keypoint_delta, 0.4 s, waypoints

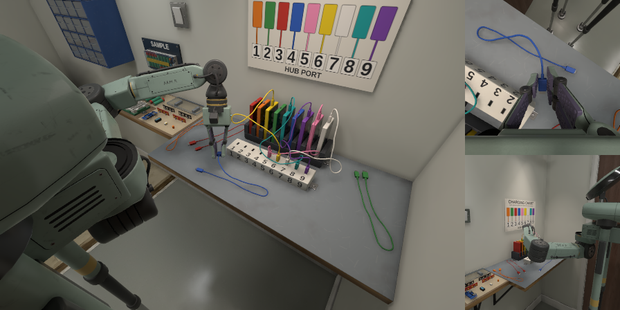R -64 461 541, -2 94 -35, -100 0 7, 16. Base. Camera 534, -3 66 75, 100 4 0

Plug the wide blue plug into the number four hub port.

R553502517435486472453486500 B500500500
